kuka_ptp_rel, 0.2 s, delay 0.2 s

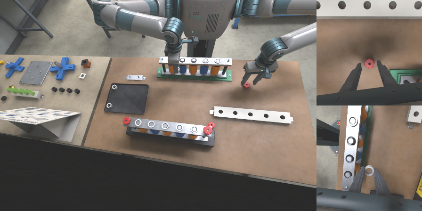R joints 125 33 -101 112 -56 89 -15, 476 -127 175, -9 -1 -100, 100 1 -9, 30. L joints 128 53 -123 130 -75 75 78, 457 274 43, 0 0 -100, 16 -99 0, 52. Torso joints 511. Base. Camera 964 -33 844, -36 -21 -91, -17 97 -16

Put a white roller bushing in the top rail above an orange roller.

R: PTP_REL {A1 0.18, A2 -3.10, A3 0.99, A4 1.40, A5 1.41, A6 -2.21, A7 3.80}
R: GRIP(0.0)
